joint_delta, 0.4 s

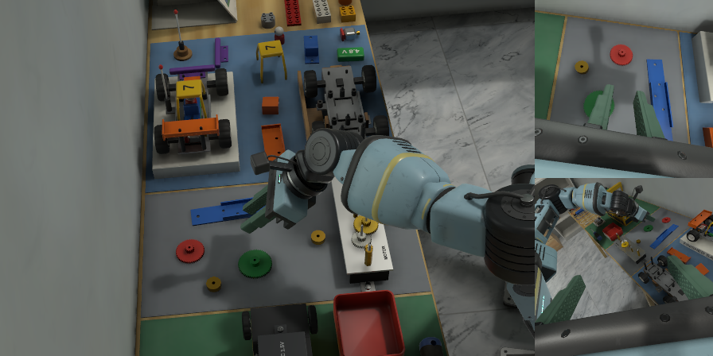R joints 108 30 -30 123 -82 80 16, 409 -38 1157, 15 87 -48, 97 -22 -10, 110. L joints -40 115 61 104 -122 51 62, 630 410 871, 65 10 -75, 15 -99 0, 28. Torso joints 329. Base. Camera 373 1171 1887, 18 -63 -75, -97 -23 -5

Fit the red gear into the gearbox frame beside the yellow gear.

R501500500500500500500500 L428577522252765319093500
